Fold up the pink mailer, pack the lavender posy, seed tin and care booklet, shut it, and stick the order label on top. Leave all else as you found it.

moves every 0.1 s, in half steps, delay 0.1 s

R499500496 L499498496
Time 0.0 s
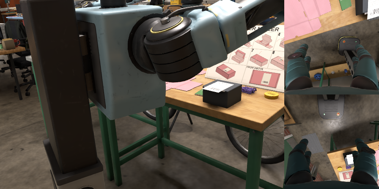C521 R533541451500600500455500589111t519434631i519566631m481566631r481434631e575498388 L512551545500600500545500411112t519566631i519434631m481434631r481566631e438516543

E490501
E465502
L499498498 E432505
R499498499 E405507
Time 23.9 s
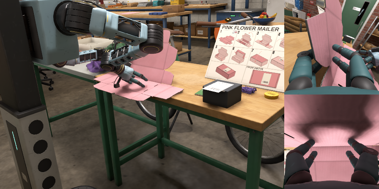C521 R485606594555564553431499573080t517451631i519548630m481548631r481452631e505541516 L474585642586510451453484413011t519509629i519482631m481484631r481510630e377571611

R501516498i500501502 L486498472533518492500t500498501i500499500r500498501
Rt503503501 Lt500497501r500497501
Lt500496500m500499500r500496500
Rt503503500 Lt500498499i500504499m500504499r500497499
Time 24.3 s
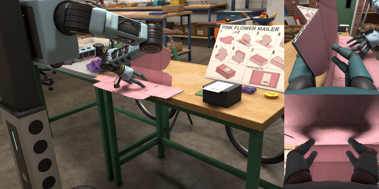C521 R485606594555564553431499572080t518451631i519548631m481548631r481452631e505541516 L471584638582517445443504418011t519507631i519479631m481482631r481507631e375571612

Lt500493496i500515495m500514495r500489494
Rt502502500m500499500r500501500 Lt500487492i500526489m500525489r500480487
Rt501505500i500494500m500493500r500507500 Lt500484490i500530485m500529484r500476483
Rt501506500i500492500m500492500r500508500 Lt500488492i500525487m500525486
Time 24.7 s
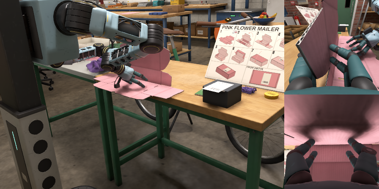C521 R485606594555564554431499572080t518451631i519548632m481547631r481452631e505540516 L471584637581517444443504418000t519501628i519486629m481488629r481501628e375571612

Rt501505500i500493500m500495500r500506500 L496500499502502497500i500524487m500525486
Rt501504501i500495501m500499500r500501500 L482504487516510485500
Rt501503501i500496501m500503500r500498500 L467506471531520471500
Ri500497501r500496500 L455512460544528460500
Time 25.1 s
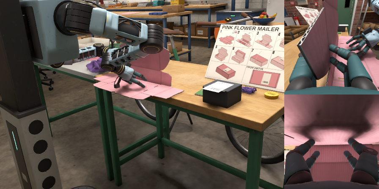C521 R485606594555564553431499572080t517451631i519548631m481542631r481459631e505541516 L470584636581516443441509420000t519500627i519487629m481488629r481501628e374571611

R499512494m500503500 L450520456551532458500
R476496475t501502501i500499501m500503500r500496500 L452526457552532459500
R448480449t501500501i500501501m500505500r500496500e500502500 L454532461554532463500
R411476415t501498500i500502500m500505500r500495500e493512502 L457538464557532467500
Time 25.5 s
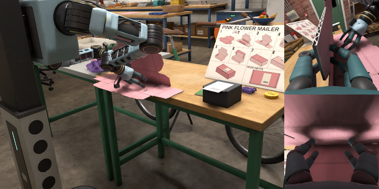C521 R484606592556564553431499573079t518453631i519548631m481545631r481455631e505541516 L463587629574515435435543437000t519500627i519487629m481488629r481501628e370574609

R387478394t501503500i500496500m500496500r500504500e481528509 L460542466557532473500
R374496385t500503500i500496500m500496500r500504500e465550514 L465544470558532478500
R371518388t500504500r500504500e449568522 L470546473557530483500i500522489
R379544401t500504500i500496500m500496500r500504500 L475544474558528485500
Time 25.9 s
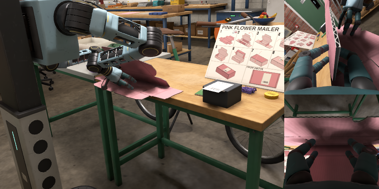C521 R467603577556564553431500573075t518454632i519546631m481544631r481456632e501547517 L456593624566526429436568466000t519502628i519488628m481488629r481501628e366574608

R391568422i500496500m500496500r500504500 L476544475557524487500
R434590464t500504500i500496500 L479546477556520489500
R478598503t500504500i500496500m500496500r500504500 L482548477550516492500t500486492i500520490r500479485
R504576518t500504500i500496500m500496500r500504500 L484550481546514494500i500522488
